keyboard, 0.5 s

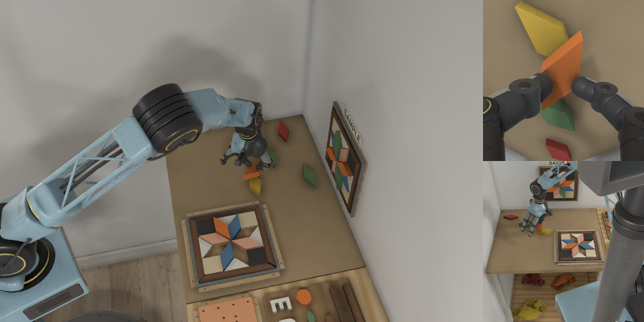R -6 1287 1096, 7 99 12, -88 0 47, 17, tips 0 -22 176, 30 102 172, 0 18 178, -30 103 173. Base. Camera 1376, -3 76 65, 100 4 0

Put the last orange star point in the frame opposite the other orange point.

> a16 s107 e34 x15
